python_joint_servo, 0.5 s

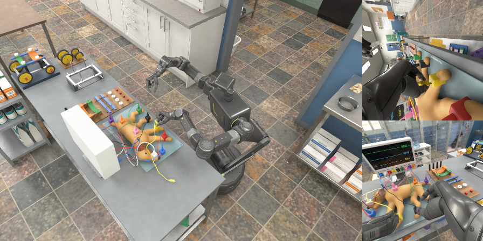R joints 109 79 -60 112 -87 72 -108, 502 -303 253, 23 63 -74, 94 -34 0, 10, tips 14 29 125, 15 64 125, 6 43 74, -10 40 66, -22 39 59. L joints 110 11 -90 104 51 -56 -3, 529 -139 88, 74 1 -67, 5 100 7, 1, tips 11 -36 124, 16 -59 125, 7 -45 63, -10 -43 56, -22 -42 51. Torso joints 151. Base. Camera 917 914 1446, -31 -57 -76, -90 43 5
right.servo_j([1.911, 1.372, -1.041, 1.959, -1.524, 1.256, -1.891])
right.gripper.move(0.010)
right.move_thumb(0.014, 0.029, 0.125)
right.move_index(0.015, 0.064, 0.125)
right.move_middle(0.006, 0.043, 0.074)
right.move_ring(-0.010, 0.040, 0.066)
right.move_little(-0.022, 0.039, 0.059)
left.servo_j([1.911, 0.194, -1.573, 1.817, 0.888, -0.970, -0.051])
left.gripper.move(0.001)
left.move_thumb(0.011, -0.036, 0.124)
left.move_index(0.016, -0.059, 0.125)
left.move_middle(0.007, -0.045, 0.063)
left.move_ring(-0.010, -0.043, 0.056)
left.move_little(-0.022, -0.042, 0.051)
torso.move(0.151)
base.move(0.000, 0.000, 0.000)

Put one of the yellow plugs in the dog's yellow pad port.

right.servo_j([1.911, 1.371, -1.040, 1.958, -1.524, 1.258, -1.891])
right.move_middle(0.006, 0.044, 0.075)
right.move_little(-0.021, 0.038, 0.059)
left.servo_j([1.909, 0.197, -1.576, 1.817, 0.888, -0.968, -0.053])
left.gripper.move(0.000)
left.move_thumb(0.016, -0.055, 0.117)
left.move_index(0.019, -0.040, 0.117)
left.move_ring(-0.010, -0.044, 0.055)
